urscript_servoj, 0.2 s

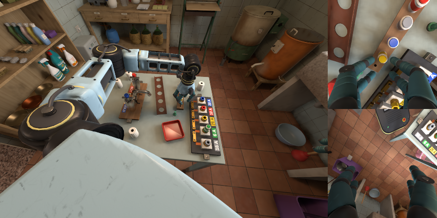R joints 112 77 -90 117 105 -107 -25, 388 -322 254, 0 0 -100, 38 93 0, 112, tips 19 -66 131, 19 66 131, -19 66 131, -19 -66 131. L joints 81 42 -91 96 -98 84 25, 489 171 54, 0 1 -100, 87 -50 0, 32, tips 18 24 131, 19 -24 132, -19 -23 131, -19 23 131. Torso joints 710. Base. Head 35 57. Camera 111 39 547, 44 31 -84, 57 -82 0
servoj([1.9499, 1.3411, -1.5651, 2.0481, 1.8246, -1.8611, -0.4404]) # right
rq_move(0) # right
set_thumb([0.019, -0.066, 0.131]) # right
set_index([0.019, 0.066, 0.131]) # right
set_middle([-0.019, 0.066, 0.131]) # right
set_ring([-0.019, -0.066, 0.131]) # right
servoj([1.4110, 0.7401, -1.5883, 1.6829, -1.7056, 1.4639, 0.4321]) # left
rq_move(183) # left
set_thumb([0.018, 0.024, 0.131]) # left
set_index([0.019, -0.024, 0.132]) # left
set_middle([-0.019, -0.023, 0.131]) # left
set_ring([-0.019, 0.023, 0.131]) # left
set_torso([0.710])
set_base([0.000, 0.000, 0.0000])
set_head([0.6105, 0.9952])

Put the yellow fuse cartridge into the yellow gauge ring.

servoj([1.3966, 0.7374, -1.5953, 1.6752, -1.7191, 1.4461, 0.4302]) # left
rq_move(182) # left
set_index([0.019, -0.024, 0.131]) # left
set_middle([-0.019, -0.023, 0.130]) # left
